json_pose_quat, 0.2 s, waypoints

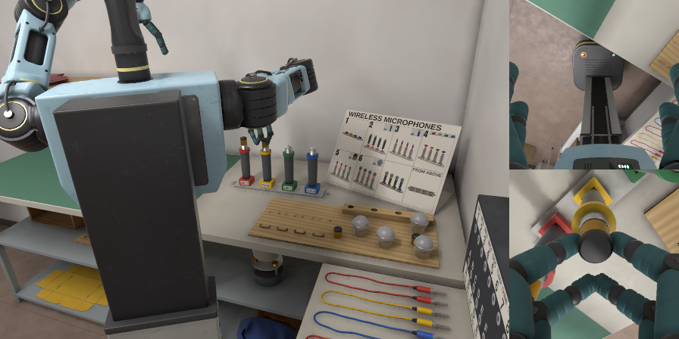R 582 -316 978, -2 -1 -100, -94 -34 2, 17, tips 18 -16 130, 19 18 131, -19 5 126, -19 -4 126. L 480 40 1339, 0 0 -100, 0 -100 0, 112, tips 19 66 131, 19 -66 131, -19 -66 131, -19 66 131. Base. Camera -713 -133 1441, 91 -11 -40, -14 -99 -6
{"right": {"position": [0.582, -0.316, 0.978], "rotation": [0.008, 0.819, -0.574, -0.005], "gripper": 0.017, "thumb": [0.018, -0.016, 0.130], "index": [0.019, 0.018, 0.131], "middle": [-0.019, 0.005, 0.126], "ring": [-0.019, -0.004, 0.126]}, "left": {"position": [0.480, 0.040, 1.339], "rotation": [0.000, -1.000, 0.000, 0.000], "gripper": 0.112, "thumb": [0.019, 0.066, 0.131], "index": [0.019, -0.066, 0.131], "middle": [-0.019, -0.066, 0.131], "ring": [-0.019, 0.066, 0.131]}, "base": [0.000, 0.000, 0.000]}

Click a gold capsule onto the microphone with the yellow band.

{"right": {"position": [0.584, -0.317, 0.976], "rotation": [0.007, 0.819, -0.574, -0.010], "gripper": 0.002, "thumb": [0.018, 0.015, 0.111], "index": [0.019, -0.028, 0.096], "middle": [-0.019, -0.027, 0.100], "ring": [-0.019, 0.027, 0.100]}, "left": {"position": [0.482, 0.039, 1.338]}, "base": [0.001, 0.000, 0.000]}
